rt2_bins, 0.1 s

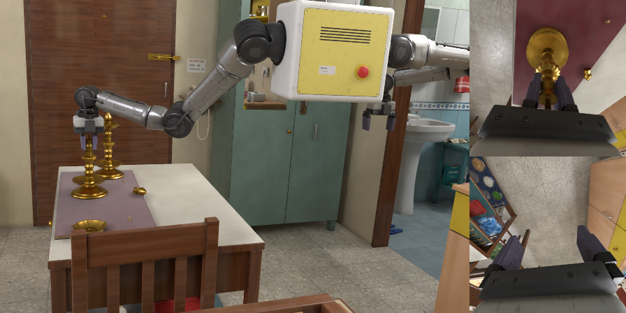R 261 -366 289, 0 0 -100, 0 -100 0, 94. L 346 712 189, 0 0 -100, 19 -98 0, 25. Base. Camera -1295 629 560, 94 -26 -23, -25 -97 6

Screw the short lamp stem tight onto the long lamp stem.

0 128 128 128 128 128 128 0 128 128 128 128 128 85 213 128 128 128
